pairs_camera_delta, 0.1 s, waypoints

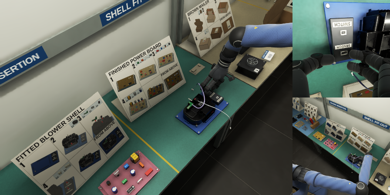R 353 -39 1238, -19 71 68, -78 31 -54, 29, tips 0 -26 159, 15 26 160, -15 24 160. Base. Camera 1804, -7 -63 -78

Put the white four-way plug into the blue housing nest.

position x=+1 y=-1 z=+0 rotation rx=-0.3 ry=-0.1 rz=-0.2 grip=-1 thumb thumb_x=+0 thumb_y=+0 thumb_z=+1 index index_x=+0 index_y=-1 index_z=+0 middle middle_x=+0 middle_y=+0 middle_z=+0 | base forward=+0 left=+0 turn_left=+0.0
